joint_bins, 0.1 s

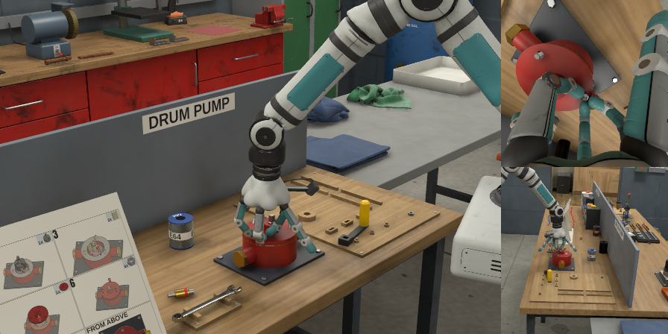R joints -11 31 108 -7 38 -48, 579 80 917, 6 -6 -100, 45 89 -3, 13, tips 0 -15 133, 111 -36 131, 9 12 133, -8 12 133, -112 -36 130. Torso joints 701. Base. Camera -1 1384 1613, 40 -85 -35, -91 -42 -1

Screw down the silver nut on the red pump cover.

128 128 128 127 129 136 0 128 128 128 128 128 128 128 128 128 128 128 128 128 128 128 128 128 128 128
